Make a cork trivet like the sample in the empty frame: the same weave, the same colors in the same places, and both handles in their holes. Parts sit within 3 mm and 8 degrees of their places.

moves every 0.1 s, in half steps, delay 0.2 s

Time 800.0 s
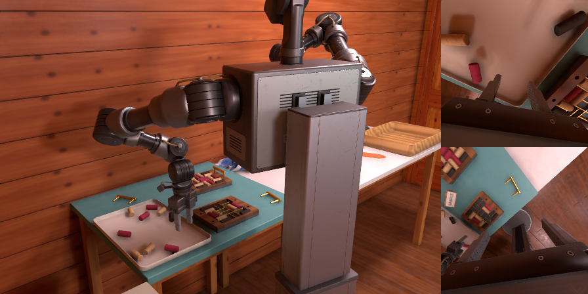C519 R556606616499600500598501518110e606510641 L460679555500600500549500587055e407579535

L417500433500482500500e462466384
L432500445500488500500
L454504463
L468508477
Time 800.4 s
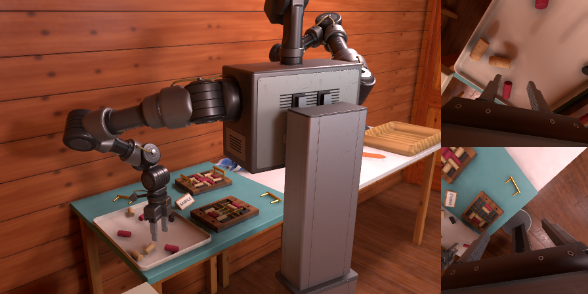C519 R556606616499600500598501518110e606510641 L442679541500600500535500594055e398573511

L485510491
L495508497
hold
hold
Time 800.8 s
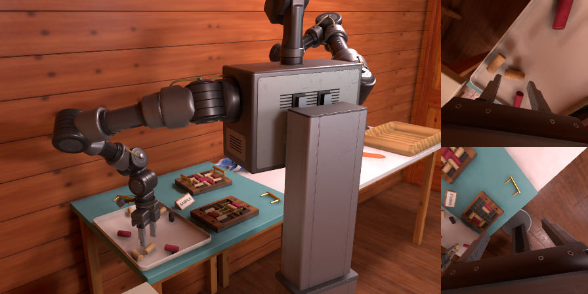C519 R556606616499600500598501518110e606510641 L437680537500600500534500594055e398572505

hold
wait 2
L501512502
L498524501
L498528501
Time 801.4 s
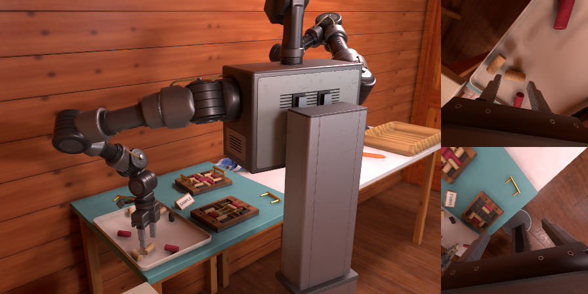C519 R556606616499600500598501518110e606510641 L437681536500600500534500594055e398573506

L500522500500500500460
L500514500500500500460
L502506499500500500460
L502500499500500500460
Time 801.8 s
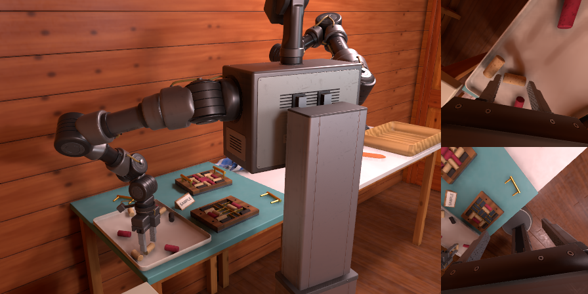C519 R556606616499600500598501518110e606510640 L436686537500600500534500594055e399576507

L502500499500500500490
L500500500500500500490
L500496500500500500490
L500478500
L503458503
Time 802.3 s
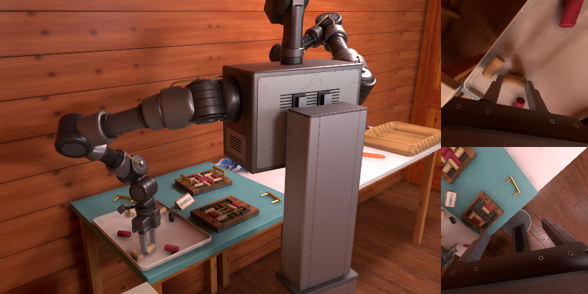C519 R556606616499600500598501518110e606510640 L437686537500600500534500594047e399576507

L517444515500502500500
L536444528498504501500
L558454546498508501500e510490588
L576468562498512501500e523504620
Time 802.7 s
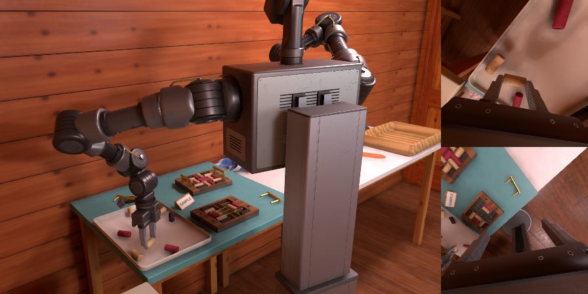C519 R556606616500600500598501518110e606510641 L439678538500600501534499594047e398572509

L592482575500516500500e540512643
L599492580500520500500
L604498583500524500500
L604500583500524500500
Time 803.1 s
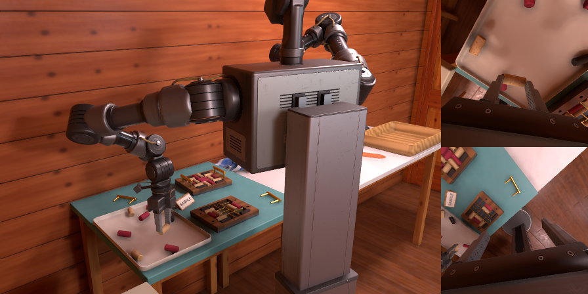C519 R556607616500600500598500518110e606510640 L451673548500600500541500591047e402573527

L603500581500522500500
L603500581500522500500e595506616
L603500581500522500500
L603500581500524500500
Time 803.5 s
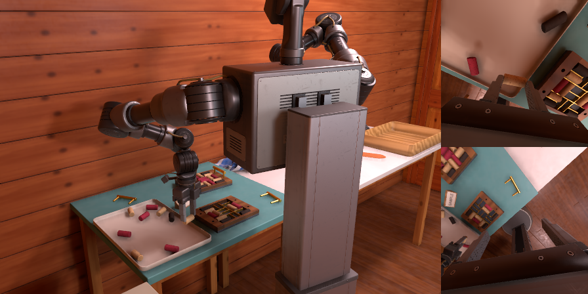C519 R556606616500600500598501518110e606510640 L474672567500600500556500583047e422577560

L604500583500524500500
L604498583502522499500
L600500581502520499500
L597504578502518499500e603496553
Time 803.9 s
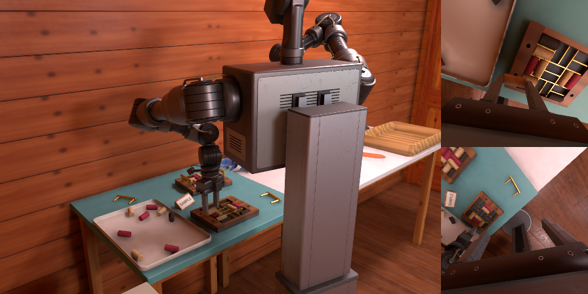C519 R556606616500600500598500518110e606510641 L492672581500600500567501574047e438577574

L586508567500512500500
L570510557
L547518539
L526524523503502500500
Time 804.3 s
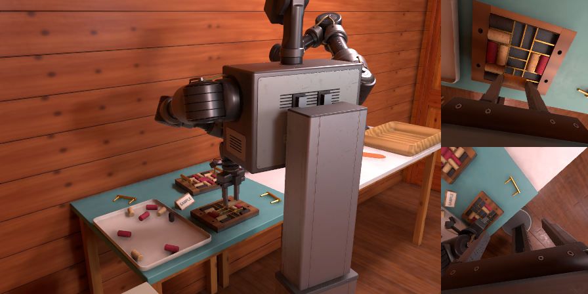C519 R556606616499600500598501518110e606510641 L513673598500600499576501565047e462578586

L510522510
L504512502502500499500
L500504500
hold
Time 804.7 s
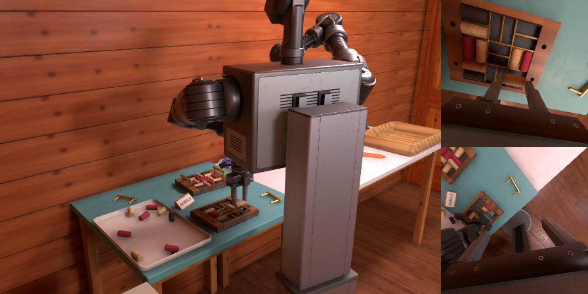C519 R556606616499600500598501518110e606510640 L518677602500600500577500564047e467580586

hold
hold
hold
L500510500
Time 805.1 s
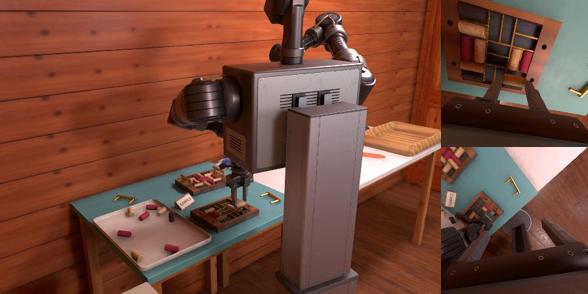C519 R556606616499600500598501518110e606510640 L518678602500600500576500565047e466580586

L503518503
L505524503
L507524505
L504524502
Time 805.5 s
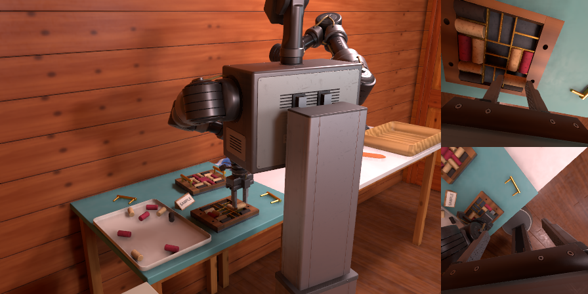C519 R556606616499600500598501518110e606510641 L518680602500600500576500565047e468582586

L501522502
L500518500
L500514500
L500516500
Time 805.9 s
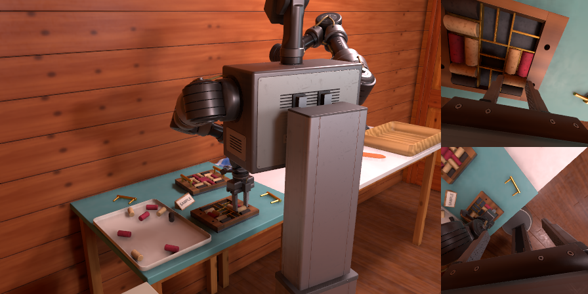C519 R556606616499600500598501518110e606510641 L519684603500600500576500565047e469585585

hold
hold
hold
hold
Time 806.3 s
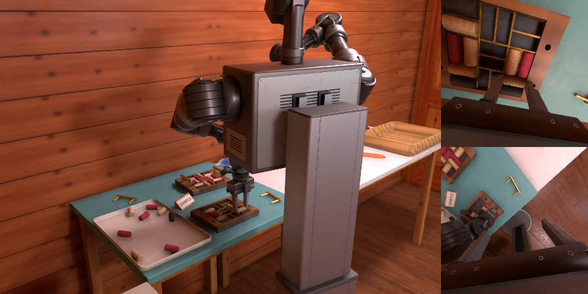C519 R556606616499600500598501518110e606510641 L519685603500600500576500565047e469585585

L500506500
L500502500500500500510
L500502500500500500508
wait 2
L500496497
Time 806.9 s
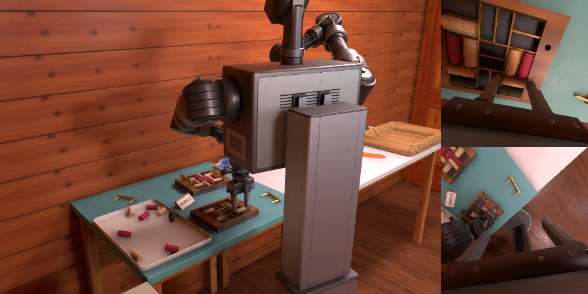C519 R556607617499600500598501518110e606510640 L519685603500600500576500565057e469585585

L499484498
L492472499
L470474498500496500500
L445482493498490501500
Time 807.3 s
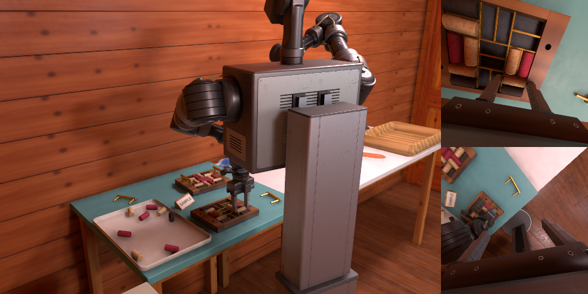C519 R556606616499600500598501518110e606510640 L519683602500600500576500565055e468584585

R499500498 L417490487500474500500
L396492484500456500500
L377496482500440500500e391492452
L367498482500432500500
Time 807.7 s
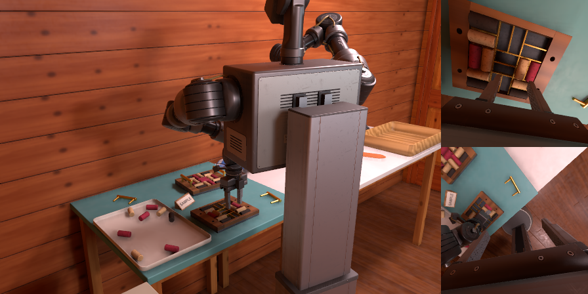C519 R556606616499600500598501518110e606510641 L507680601500600500568500573055e454582581

L364500482500428500500
L365500481500428500500
L365498481500428500500
L371498481500434500500
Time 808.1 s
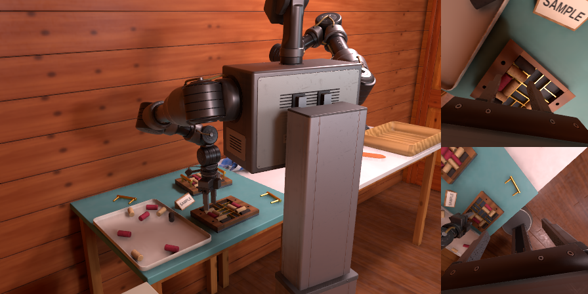C519 R556606616499600500598501518110e606510641 L481679598500600500528500596055e433581569

L387500481500450500500e437486438
L405502485500470500500
L431504492500486500500
L458506496
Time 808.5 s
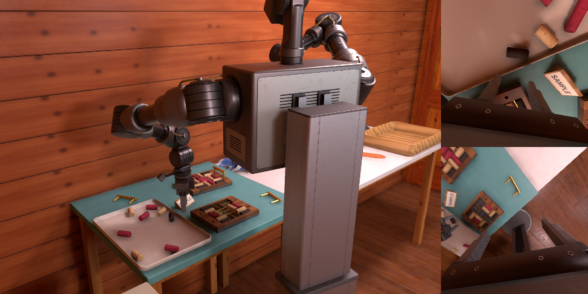C519 R556606616499600500598501518110e606510641 L457679594500600500488500599055e419578555

L479508499
L492508499
hold
hold
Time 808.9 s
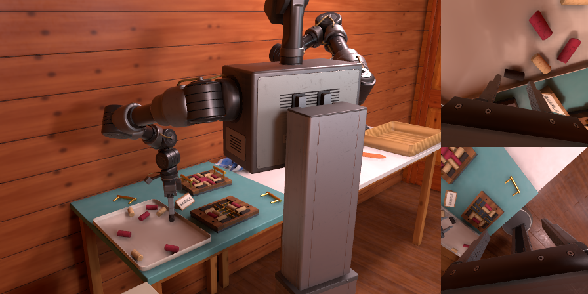C519 R556606616499600500598501518110e606510641 L449680593500600500485500599055e417578553

hold
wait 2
L502512499500498500500
L500524497
L500530497
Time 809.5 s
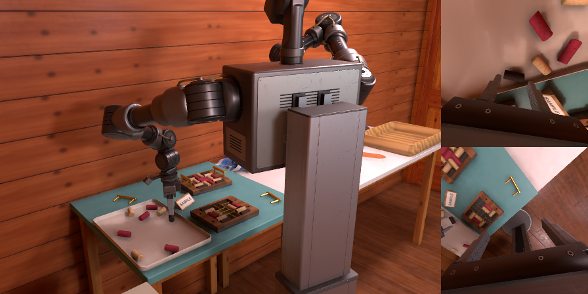C519 R556606616499600500598501518110e606510641 L449681593500600500485500599055e417579552

L500524500500500500460
L500514500500500500460
L502504499500500500460
L502502499500500500490
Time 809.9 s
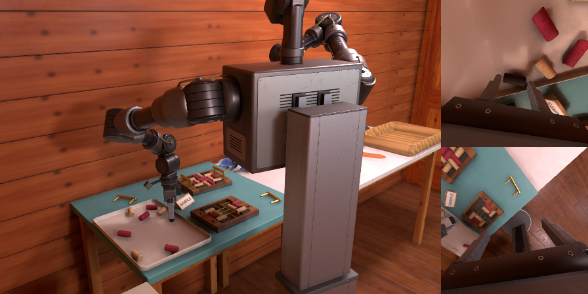C519 R556606616499600500598501518110e606510641 L449686593500600500484500599048e418582553

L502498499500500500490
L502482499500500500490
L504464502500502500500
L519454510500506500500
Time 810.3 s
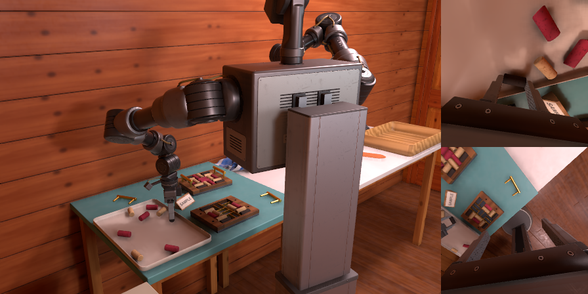C519 R556607616499600500598501518110e606510641 L449685593500600500484500599047e418582552

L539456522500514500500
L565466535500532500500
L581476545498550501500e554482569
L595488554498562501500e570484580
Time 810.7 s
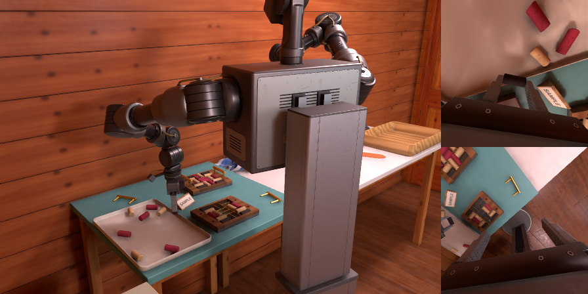C519 R556606616500600500598500518110e606510641 L455677596500600500494500600047e420577557

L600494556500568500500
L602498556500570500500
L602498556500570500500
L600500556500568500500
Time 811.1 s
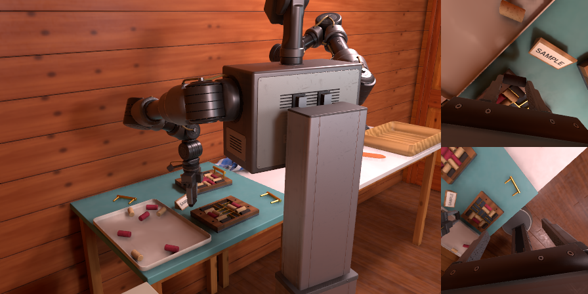C519 R556607616499600500598501518110e606510640 L472675605500600500532500595047e431576569

L597500552502562499500
L586500549502546499500
L574502540502530499500
L551508528500514500500
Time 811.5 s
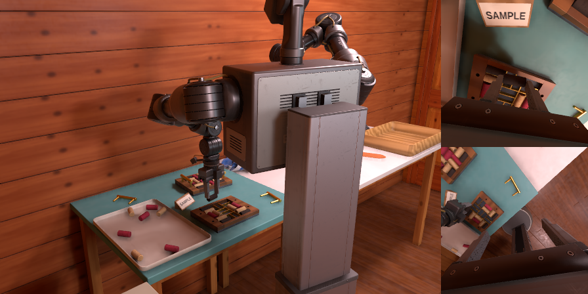C519 R556606616499600500598501518110e606510640 L492675616500600500570500571047e450575581

L531512516
L514512507
L503508503
hold
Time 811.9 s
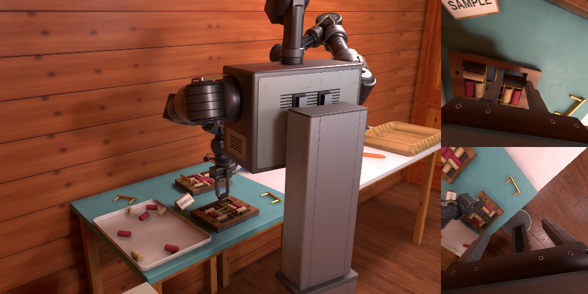C519 R556606616499600500598501518110e606510640 L501677621500600500576500565047e463577586

L499502498
hold
hold
hold
L503508500
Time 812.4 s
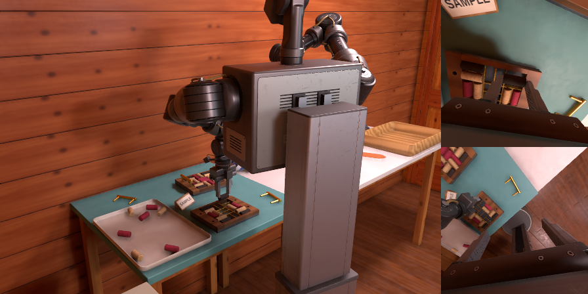C519 R556606616499600500598501518110e606510640 L501678622500600500576500565047e463577586

L504516502
L505522503
L504524505
L503524503
L501522502
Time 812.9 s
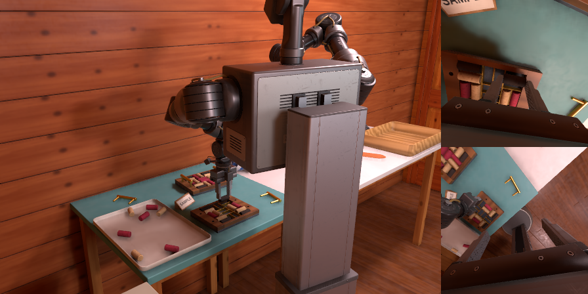C519 R556606616499600500598501518110e606510640 L502681622500600499576500565047e466580586

L500518500
L500520500
L500518500500502500500
hold
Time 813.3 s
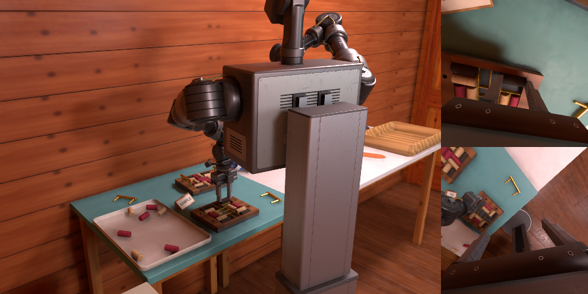C519 R556606616499600500598501518110e606510641 L502684622500600500576500565047e467581586

hold
hold
L500506500
L500502500500500500510
L500500500500500500508
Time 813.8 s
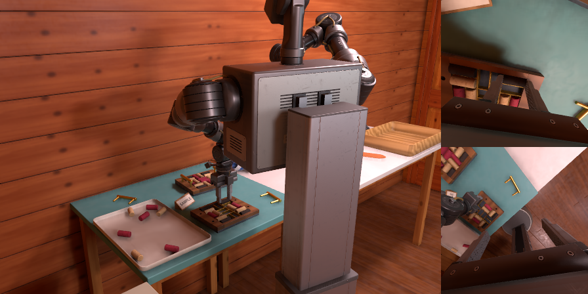C519 R556606616499600500598501518110e606510641 L502684622500600500577500564047e467582586

hold
hold
L500496497
L497486497e495484504
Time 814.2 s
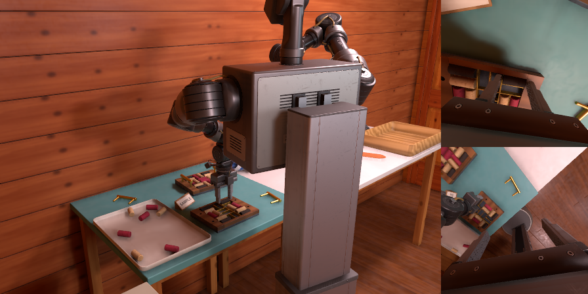C519 R556607616499600500598501518110e606510640 L502685622500600500577500564055e467582586

L492474496
L472474494500498500500
L450484486500494500500
L421490479500486500500
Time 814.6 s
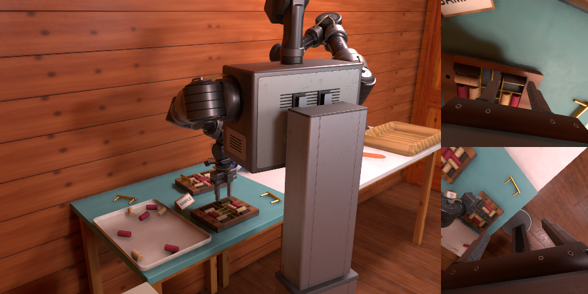C519 R556606616499600500598501518110e606510641 L500681622500600500577500564055e464578586

L402494472499480498500
L384496468499472498500
L377498466500466500500
L371498466500464500500
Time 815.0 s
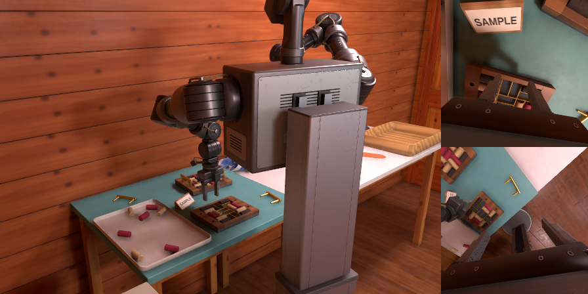C519 R556606616499600500598501518110e606510641 L482679617500600500568500574055e447576580

L370498464500464500500e411488441
L374498466500466500500
L380500466500468500500
L394500471500476500500
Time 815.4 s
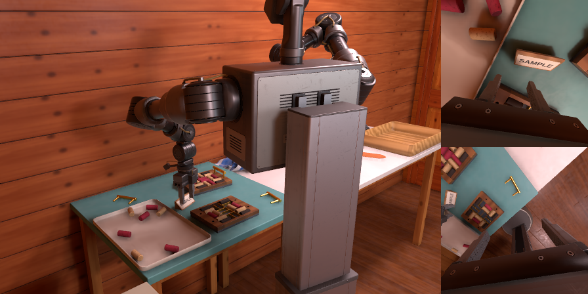C519 R556607616499600500598501518110e606510640 L457679610500600500548500588055e430575568

L412502474500484500500
L440504484
L461508490
L482508497
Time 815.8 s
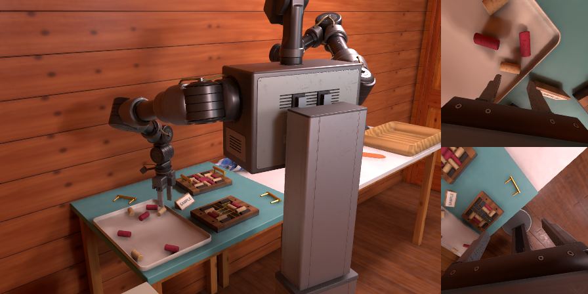C519 R556606616499600500598501518110e606510640 L439679605500600500536500593055e420574559

L494506499
L500504500
hold
hold
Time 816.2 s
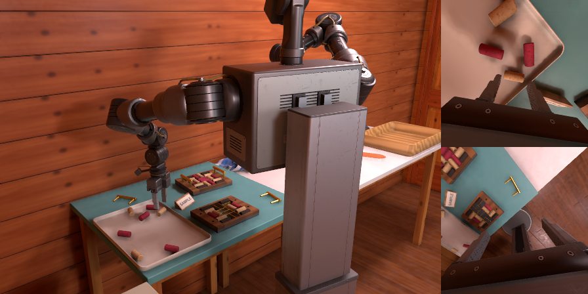C519 R556606616499600500598501518110e606510640 L436681605500600500537500593055e420575559

hold
hold
L502512499500498500500
L502524496
L502530496
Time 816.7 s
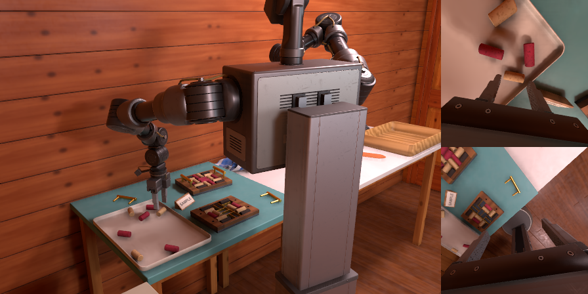C519 R556606616499600500598501518110e606510640 L436681605500600500536500593055e420575559

L499524498500500500460
L500512500500500500460
L500504500500500500460
L500500500500500500460
